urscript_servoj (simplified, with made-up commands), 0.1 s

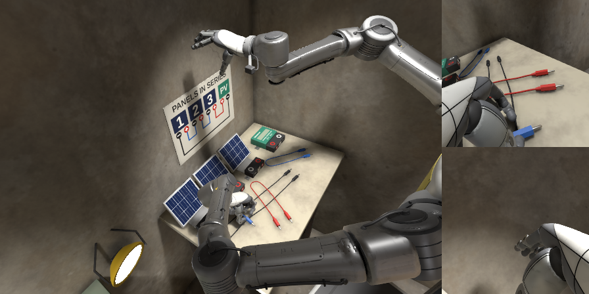R joints 113 29 -88 82 27 -54 89, 788 162 594, 73 17 -66, 61 28 74, 104, tips 9 -10 133, 25 112 135, 7 113 135, -11 113 131. L joints 55 63 -70 98 117 -59 -51, 538 251 27, -28 -1 -96, -6 100 1, 13, tips 16 -30 122, 18 -72 123, 7 -46 80, -11 -44 71. Torso joints 739. Base. Camera 124 628 915, 61 -43 -66, -64 -76 -10
right: servoj([1.9682, 0.5091, -1.5284, 1.4272, 0.4793, -0.9451, 1.5522])
right: rq_move(0)
right: set_thumb([0.009, -0.010, 0.133])
right: set_index([0.025, 0.112, 0.135])
right: set_middle([0.007, 0.113, 0.135])
right: set_ring([-0.011, 0.113, 0.131])
left: servoj([0.9559, 1.0972, -1.2225, 1.7057, 2.0422, -1.0289, -0.8911])
left: rq_move(223)
left: set_thumb([0.016, -0.030, 0.122])
left: set_index([0.018, -0.072, 0.123])
left: set_middle([0.007, -0.046, 0.080])
left: set_ring([-0.011, -0.044, 0.071])
set_torso([0.739])
set_base([0.000, 0.000, 0.0000])

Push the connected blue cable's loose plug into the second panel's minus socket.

left: servoj([0.9354, 1.0937, -1.2300, 1.7115, 2.0218, -1.0010, -0.8905])
left: set_thumb([0.016, -0.031, 0.122])
left: set_index([0.018, -0.071, 0.123])
left: set_middle([0.007, -0.047, 0.080])
left: set_ring([-0.011, -0.044, 0.070])
set_base([0.000, 0.000, 0.0004])
